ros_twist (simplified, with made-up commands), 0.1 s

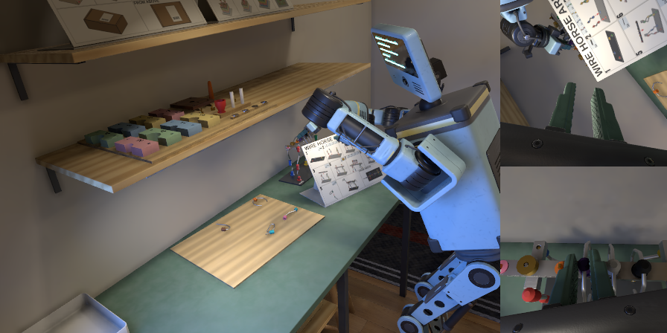R 800 -284 228, 75 13 -65, 22 -97 5, 15. L 455 -42 358, 76 -48 -44, 5 72 -69, 20. Base. Camera -247 1324 916, 61 -69 -40, -78 -62 -12

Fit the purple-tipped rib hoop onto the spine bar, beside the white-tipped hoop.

right_twist: {linear: {x: -0.001, y: -0.001, z: -0.019}, angular: {x: 0.00, y: 0.00, z: 0.00}}
right_gripper: {position: 0.000}
left_twist: {linear: {x: 0.000, y: 0.000, z: 0.000}, angular: {x: 0.00, y: 0.00, z: 0.00}}
left_gripper: {position: 0.020}
cmd_vel: {linear: {x: 0.000, y: 0.000}, angular: {z: 0.00}}
